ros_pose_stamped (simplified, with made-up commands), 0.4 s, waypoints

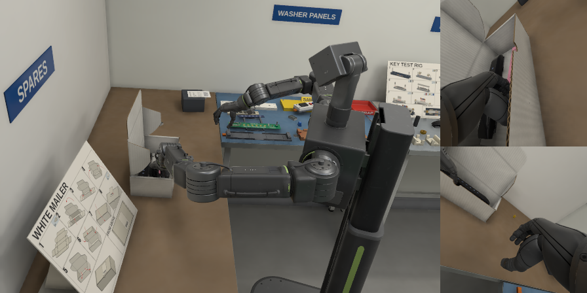R 475 -297 936, 20 1 -98, 98 6 21, 38, tips 13 14 105, 18 65 106, 3 65 105, -10 65 102, -23 66 92. L 605 15 817, -2 3 -100, -70 71 4, 30, tips 13 -17 104, 18 -59 105, 3 -59 105, -11 -58 102, -23 -72 92. Base. Camera 122 1147 1709, 21 -83 -51, -95 -29 8
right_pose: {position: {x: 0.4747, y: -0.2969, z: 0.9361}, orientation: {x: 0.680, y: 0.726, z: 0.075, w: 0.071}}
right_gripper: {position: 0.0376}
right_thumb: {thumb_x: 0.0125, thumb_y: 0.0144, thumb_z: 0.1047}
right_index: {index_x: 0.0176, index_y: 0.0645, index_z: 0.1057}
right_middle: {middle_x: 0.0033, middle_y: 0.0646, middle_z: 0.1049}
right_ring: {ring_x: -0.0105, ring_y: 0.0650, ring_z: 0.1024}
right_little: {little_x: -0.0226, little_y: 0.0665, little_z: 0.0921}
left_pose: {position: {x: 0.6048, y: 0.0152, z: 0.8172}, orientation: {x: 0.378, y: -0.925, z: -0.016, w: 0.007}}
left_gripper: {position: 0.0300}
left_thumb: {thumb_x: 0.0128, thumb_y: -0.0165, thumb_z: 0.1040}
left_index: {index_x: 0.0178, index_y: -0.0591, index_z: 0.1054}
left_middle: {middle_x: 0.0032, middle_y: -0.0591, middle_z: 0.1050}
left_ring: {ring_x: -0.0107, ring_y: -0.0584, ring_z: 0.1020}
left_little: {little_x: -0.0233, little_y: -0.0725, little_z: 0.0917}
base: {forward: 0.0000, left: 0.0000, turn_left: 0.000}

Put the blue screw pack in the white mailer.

right_pose: {position: {x: 0.4748, y: -0.2969, z: 0.9360}, orientation: {x: 0.680, y: 0.726, z: 0.074, w: 0.071}}
right_gripper: {position: 0.0373}
right_thumb: {thumb_x: 0.0125, thumb_y: 0.0145, thumb_z: 0.1047}
right_index: {index_x: 0.0174, index_y: 0.0650, index_z: 0.1057}
right_middle: {middle_x: 0.0033, middle_y: 0.0651, middle_z: 0.1050}
right_little: {little_x: -0.0227, little_y: 0.0674, little_z: 0.0920}
left_pose: {position: {x: 0.6049, y: 0.0151, z: 0.8176}, orientation: {x: 0.379, y: -0.925, z: -0.016, w: 0.007}}
left_gripper: {position: 0.0346}
left_thumb: {thumb_x: 0.0127, thumb_y: -0.0137, thumb_z: 0.1041}
left_index: {index_x: 0.0178, index_y: -0.0622, index_z: 0.1054}
left_middle: {middle_x: 0.0032, middle_y: -0.0620, middle_z: 0.1049}
left_ring: {ring_x: -0.0108, ring_y: -0.0611, ring_z: 0.1021}
left_little: {little_x: -0.0233, little_y: -0.0740, little_z: 0.0917}
base: {forward: 0.0002, left: -0.0002, turn_left: 0.000}
